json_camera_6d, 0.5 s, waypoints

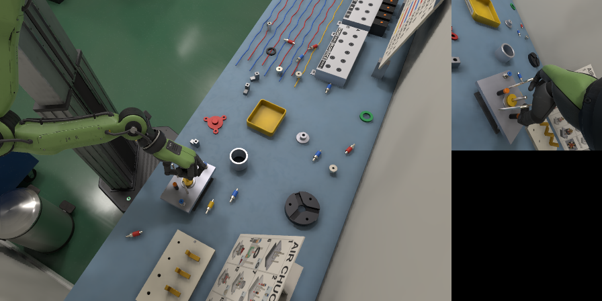R -115 73 911, 2 73 68, 100 5 -8, 22, tips 16 21 106, 17 72 107, 6 44 74, -10 41 66. Base. Camera 933, -5 -48 -88
{"arm": {"position": [-0.115, 0.073, 0.911], "rotation": [0.090, -0.677, 0.731, 0.996, 0.045, -0.081], "gripper": 0.022, "thumb": [0.016, 0.021, 0.106], "index": [0.017, 0.072, 0.107], "middle": [0.006, 0.044, 0.074], "ring": [-0.010, 0.041, 0.066]}, "base": [0.000, 0.000, 0.000]}

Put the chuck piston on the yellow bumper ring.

{"arm": {"position": [-0.116, 0.061, 0.890], "rotation": [0.155, -0.672, 0.724, 0.988, 0.105, -0.114], "gripper": 0.022, "thumb": [0.015, 0.021, 0.107], "index": [0.016, 0.073, 0.108], "middle": [0.006, 0.044, 0.074], "ring": [-0.010, 0.041, 0.065]}, "base": [0.000, 0.000, -0.001]}
